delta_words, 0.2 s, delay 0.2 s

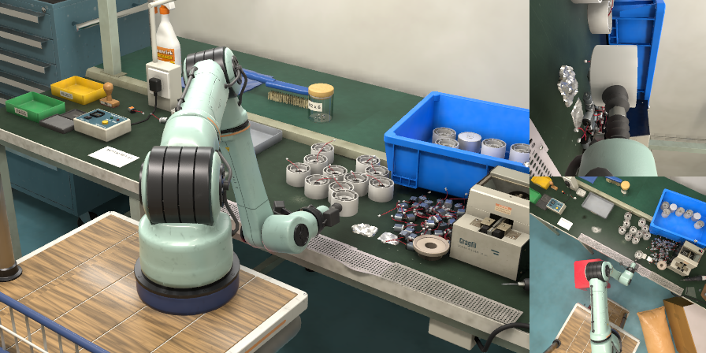R 164 944 1698, 61 10 79, -10 -97 21, 0. Camera 1774, 0 45 89, 100 0 0

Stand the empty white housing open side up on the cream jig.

R right 77 up 8 near 45 tipaway 0
